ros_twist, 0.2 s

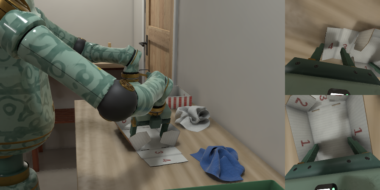R 445 -31 17, -3 42 -91, 100 6 0, 94. L 435 169 41, 0 -3 -100, 6 -100 3, 55. Base. Camera 144 -1097 443, 25 94 -25, 97 -25 1

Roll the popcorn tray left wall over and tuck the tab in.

right_twist: {linear: {x: 0.000, y: 0.000, z: 0.000}, angular: {x: 0.00, y: 0.00, z: 0.00}}
right_gripper: {position: 0.094}
left_twist: {linear: {x: 0.001, y: -0.043, z: 0.039}, angular: {x: 0.19, y: -0.01, z: 0.02}}
left_gripper: {position: 0.053}
cmd_vel: {linear: {x: 0.000, y: -0.001}, angular: {z: -0.01}}
